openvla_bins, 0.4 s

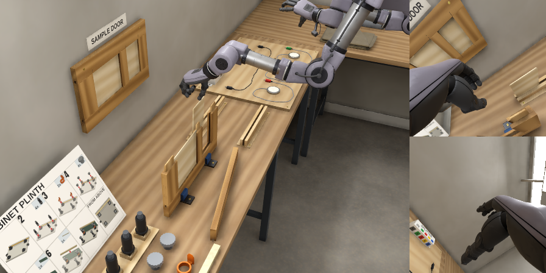R 401 -555 2065, -30 0 95, -74 -63 -24, 96, tips 15 -12 123, 26 105 124, 5 106 125, -16 106 122, -40 102 103. L -40 -155 1668, -11 77 63, 90 35 -27, 30, tips 15 -24 124, 23 -69 125, 5 -69 125, -11 -41 66, -27 -38 59. Base. Camera 2010, 1 -80 -60

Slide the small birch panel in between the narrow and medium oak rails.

128 128 128 128 128 128 255 128 128 128 128 128 128 128 128 128 128 128 128 128 128 128 136 94 188 127 127 125 79 128 128 128 128 128 128 128 128 128 128 128 128 128 128 128 128 128 128
